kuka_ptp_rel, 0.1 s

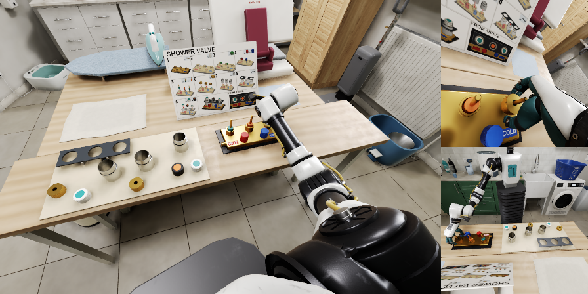R joints 21 37 84 13 -75 38, 510 -537 61, -1 0 -100, 74 -67 -1, 52, tips 15 13 124, 23 81 125, 6 80 126, -10 41 65, -21 38 58. Torso joints 335. Base. Camera 80 -43 630, 54 -32 -78, -48 -88 2

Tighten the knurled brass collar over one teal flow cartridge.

PTP_REL {A1 -0.55, A2 2.79, A3 -0.65, A4 9.13, A5 2.91, A6 -10.93}
GRIP(51.9)
SET_ring({ring_x 0.2, ring_y -0.9, ring_z 1.0})
SET_little({little_x -0.5, little_y 1.2, little_z 1.1})
